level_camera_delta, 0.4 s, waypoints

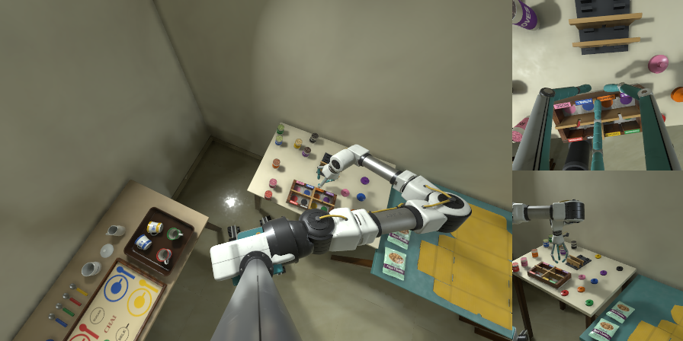R 368 1053 339, 0 100 0, 46 0 -89, 30, tips 0 -21 200, 18 10 199, -18 11 200. Base. Camera 1142, -1 93 36, 100 1 0

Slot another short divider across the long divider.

R544503555500557500501t500499499i501499500m500500500 B500500500
